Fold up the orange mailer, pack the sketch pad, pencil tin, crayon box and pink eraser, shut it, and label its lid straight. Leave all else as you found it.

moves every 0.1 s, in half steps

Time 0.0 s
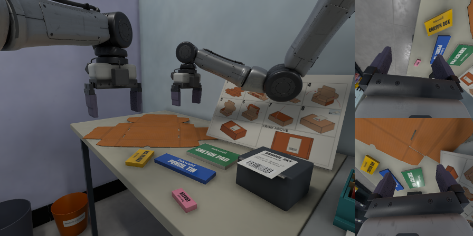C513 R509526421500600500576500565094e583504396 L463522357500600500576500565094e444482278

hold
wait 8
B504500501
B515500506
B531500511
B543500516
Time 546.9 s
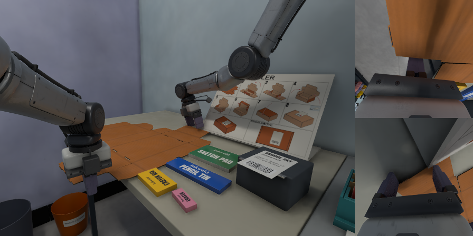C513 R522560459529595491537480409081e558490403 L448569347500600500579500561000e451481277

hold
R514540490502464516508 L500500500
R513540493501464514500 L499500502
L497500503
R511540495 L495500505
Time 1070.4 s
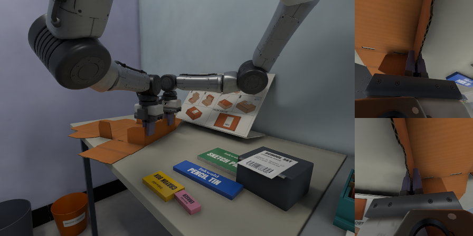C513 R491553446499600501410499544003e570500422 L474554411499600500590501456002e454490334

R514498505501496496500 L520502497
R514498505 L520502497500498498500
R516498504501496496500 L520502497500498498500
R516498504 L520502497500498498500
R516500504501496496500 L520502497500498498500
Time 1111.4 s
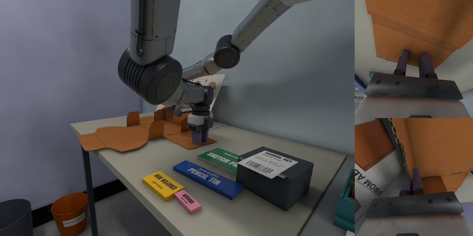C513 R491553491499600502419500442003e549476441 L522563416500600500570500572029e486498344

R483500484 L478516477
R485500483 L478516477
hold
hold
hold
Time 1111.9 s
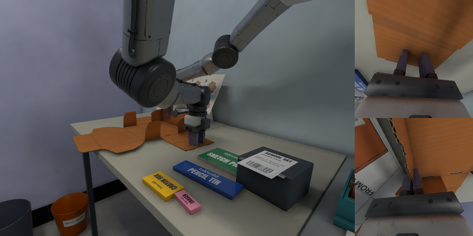C513 R488553488499600502419500442003e548476440 L519563413500600500570500572029e483499341

L494496491
R498500492500502498500 L493472489
R486500470497512497500 L494434493
R475500449495522495500 L483408488500504500500e452490491
R470502437495528497500 L420410444500524500500e393486453
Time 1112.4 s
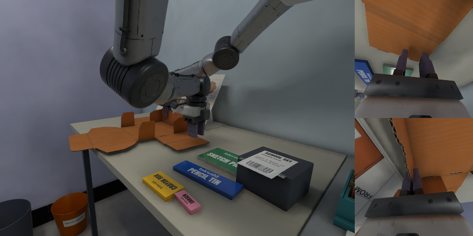C513 R486553483500600501414500449003e548478438 L517552411500600500570500571029e478499339

R469502436498528499500 L353426392498546500500e342476404
R471502433498528499500 L338452382499552502500e347466390
R475502432498528499500 L372474410498544500500e384462409
R484502438500530498500 L404492438498538500500
R488502437500530498500 L411498448498536500500
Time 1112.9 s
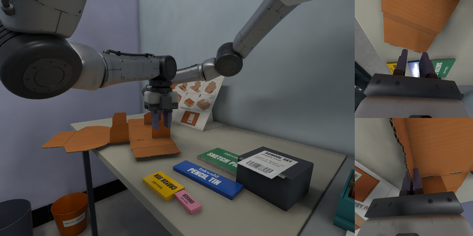C513 R479553467500600500404500473003e550485433 L485540389499600500591500541029e446491317

R485502432498530499500 L411500450498536500500
R487502431498530499500 L415500457500534500500
R492502436498530499500 L425502465500534500500
R497502437498528499500 L431502470500534500500
R498502436498528499500 L436500475500536500500
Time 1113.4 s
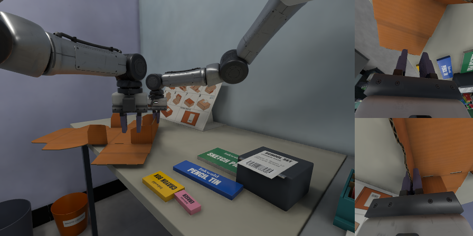C513 R476553450500600501400500500003e553491426 L465540378499600500599501511029e433482304

R498502435498530499500 L441500480500534500500
R502502435498530499500 L449500486500534500500
R505502437496530499500 L456502488500534500500
R507502438496530499500 L463500493500534500500
R509502436498530499500 L470500497500534500500
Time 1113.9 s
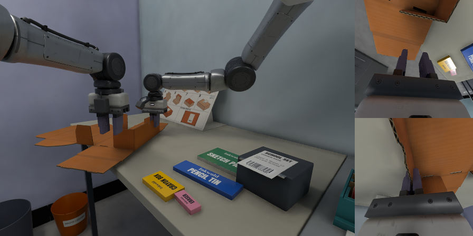C513 R477553434500600500404499528003e557498418 L452540375500600501598501480029e427475299

R511502437498530499500 L480500501498534500500
R511502437498528499500 L486502503498534500500
R514502439496528499500 L495502505500536500500e490486511
R516502440496530499500 L504500507500536500500
R518502440498530499500e518524450 L512498507500534500500
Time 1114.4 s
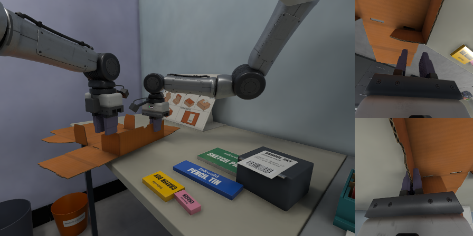C513 R480553419500600500415500552003e561504408 L449540375499600500587501450029e425472301

R518502440498530500500 L520500507500534500500
R520502441498530500500 L529500507500534500500
R521502443496530501500 L535502508500534500500
R515502461496520501500 L528522505500524500500
L513546501
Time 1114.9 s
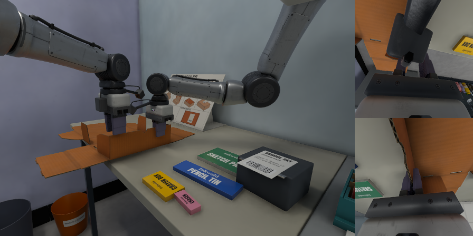C513 R484553405500600500431499572003e566509397 L455542377499600500569501428029e425472305

R501502498 L502560500
L500556500502500500470
L500544498
L500528498
L500514500
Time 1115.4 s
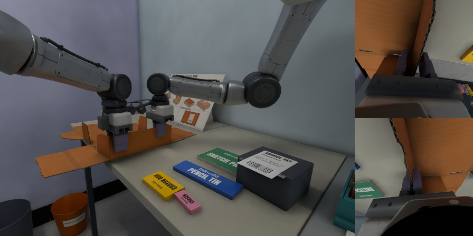C513 R484552405500600500431500572003e566509396 L456554377500600501569501428026e429477306

hold
hold
hold
hold
R500502500498500499527
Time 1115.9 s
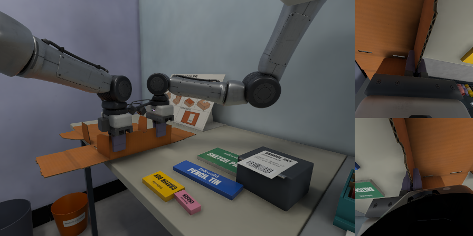C513 R484552405500600500431500572003e566509396 L456555377500600501569501428002e429478306

hold
hold
hold
hold
hold
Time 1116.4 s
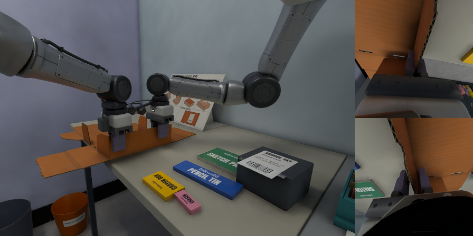C513 R485553405500600499431501572030e566509396 L456554377500600502569501428002e429478305

hold
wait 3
L500502500
R500494500e501494498 Le502494508
R500486500e501486498 Le504488509
R500478500e502476500 Le509484510
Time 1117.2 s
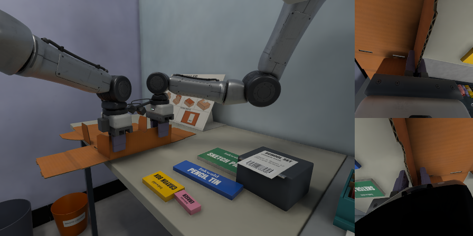C513 R484551405500600499431501572030e566508396 L456555377500600502569501428002e430477306

R500472500e502470500 L500502500e513482509
R500466500e502464500 Le515480511
R500462500e500462500 Le515478511
R500460500e502460500 Le517476512
R500458500e502458500 Le517476512
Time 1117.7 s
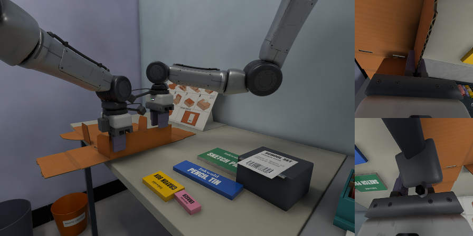C513 R484542405500600499431501572030e566499396 L456555377500600502569501428002e433471308

R500460500e502460500 Le517476512
R500466500e502464500 Le516478513
R500470500e502468500 L500500498e513480511
R500476500e502476500 L500498498e511486510
R500484498e502484500 Le508490508
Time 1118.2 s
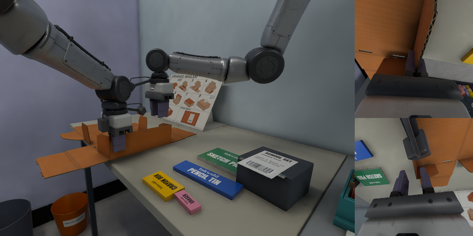C513 R484534405500600499431501572030e566490396 L456555377500600502569501428002e436466310

hold
R500498500
hold
hold
hold
R516500508496514509510
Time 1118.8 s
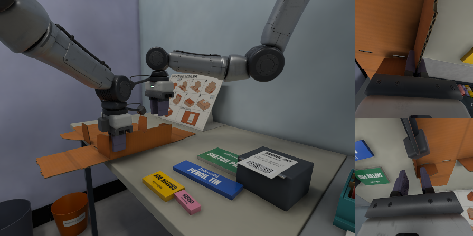C513 R484533405500600499431501572030e566489396 L456555377500600502569501428002e437465310

R533500518492526516500
R547504523491534521500
R543502524491534521500
R541502523491534521500 L500500500496500501500
R541502525491532521500
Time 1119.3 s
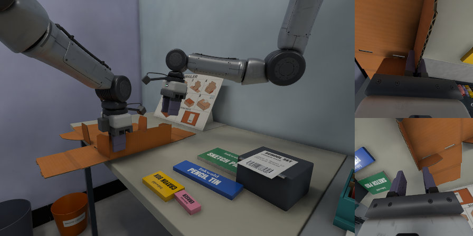C513 R494533410482598494453497588040e581492392 L456554377500600501569501428002e437465310

R541502525490534519500 L500500500
R541502525490534519500
R541502525491534521500
R541502525491532521500
R541500525491532521500
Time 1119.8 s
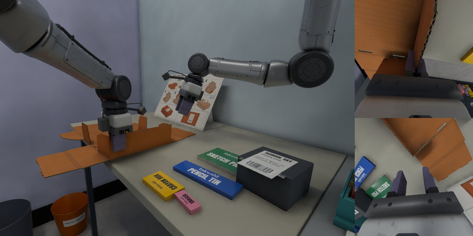C513 R504534416465593493479499598040e596493386 L456554377500600501569501428002e437465310

R542500527491534521500e544498460
R542502527490534519500
R542504527488534519500
R540504529491532521500
R541506531491532521500
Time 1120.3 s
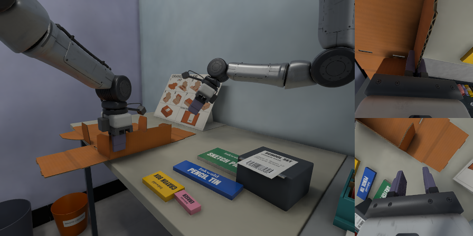C513 R515534424446584499511508599040e607492376 L456554377500600501569501428002e437465310

R538508530491534521500
R537510532491534521500
R535514532491534521500
R535514534490534519500e507496471
R534516535490534519500e501496473
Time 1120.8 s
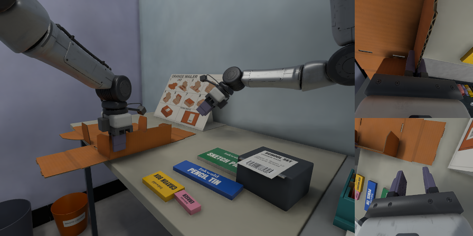C513 R525537432433573511537520591040e612491369 L456554377500600501569501428002e437465310

R532518537491534521500e501498479
R532518537491534521500e500498484
R534518537491534521500e499500486
R534518537490532519500
R534520537490532519500
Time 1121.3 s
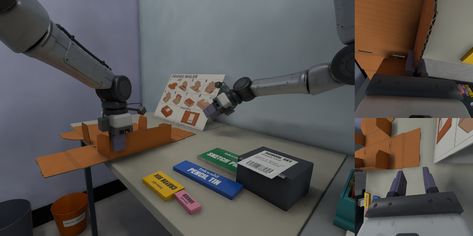C513 R534542442426562526557536574040e612490365 L456554377500600501569501428002e437465310

R532518537491534521500
R532520537491532521500
R534520537493524514500
R531518533498514507500
R520512522499506502500
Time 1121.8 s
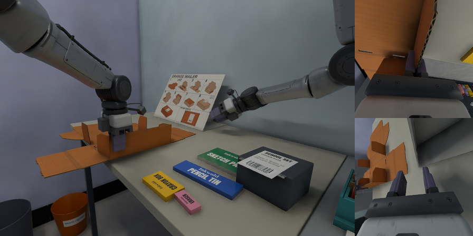C513 R542546451425553540566549557040e612490366 L456554377500600501569501428002e437465310

R508504508
hold
hold
R471502532
R446502563500500500460e448516556
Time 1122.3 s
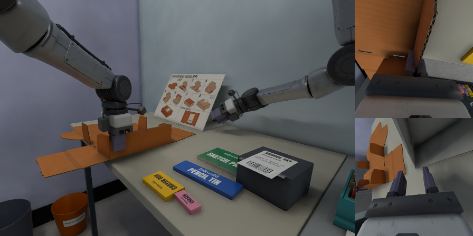C513 R542547453426554540566550556040e611491369 L456554377500600501569501428002e437465310

R443498568e446514557
R465498540
R489502513
hold
L500502498498500500500
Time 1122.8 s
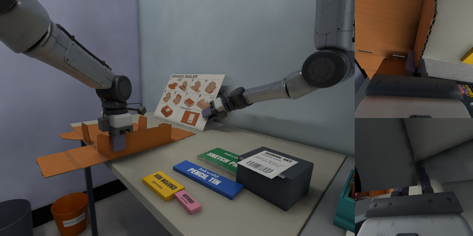C513 R533547463426553540566550556023e604493378 L456554377500600501569501428002e437465310

hold
hold
R501500498
R506500490
R513500476
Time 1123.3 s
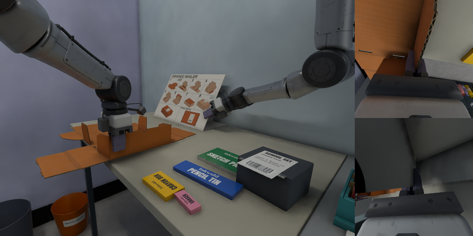C513 R533547463425553540566550556003e604493377 L456555377500600501569501428002e437465310

R523500459
R534500446
R545500439
R554500435
R558500434e547478441
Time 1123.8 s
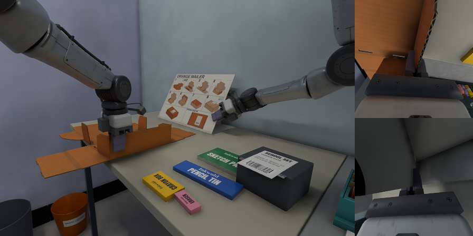C513 R543547450426554540566550556003e613490365 L456555377500600501569501428002e437465310

R558500434e545476441
R556500434502498501500e544474444
R556500434e542472444
R555500433
R556500434500500500500
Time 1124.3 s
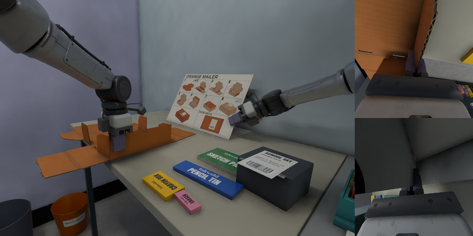C513 R556547434425554539565550557003e624483350 L456555377500600501569501428002e437465310

R556500434
R556500434
R556500434
R556500434
R558500434
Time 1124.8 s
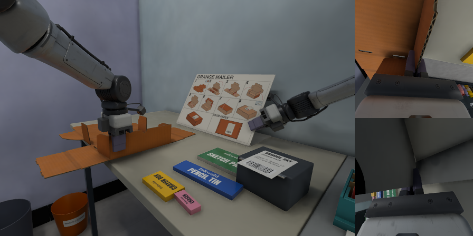C513 R572547416425554539565550557003e631474337 L456555377500600501569501428002e437465310

R556500434
R551500440502498500500
R545500448
R534500463
R522500474502500501532
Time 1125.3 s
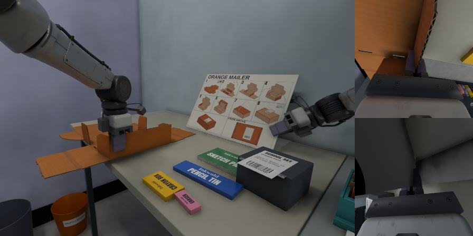C513 R584547401425554538565550557003e632466326 L456555377500600501569501428002e437465310

R511500487
hold
hold
hold
hold
